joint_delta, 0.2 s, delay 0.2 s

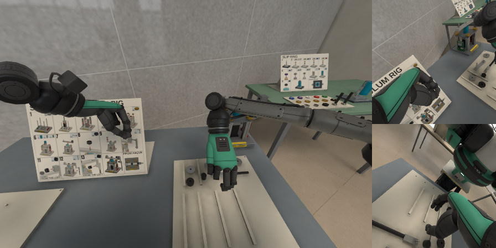R joints 108 24 -96 86 125 -108 -121, 435 -72 858, -1 -1 -100, -99 -12 1, 43, tips 15 18 124, 23 75 125, 7 76 125, -10 40 66, -22 39 59. L joints 88 85 -55 128 90 -67 39, 472 229 972, -4 -26 -97, -98 18 -1, 0, tips 15 -44 123, 23 -50 125, 6 -49 124, -10 -43 56, -22 -42 51. Torso joints 153. Base. Head 6 21. Camera 203 9 1209, 81 10 -57, 10 -99 -3

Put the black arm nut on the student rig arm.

R524317448355500491381499t500500500r500500500l500500500 Lt502484493i498509496m500507497r500500500l501500500 B500500500
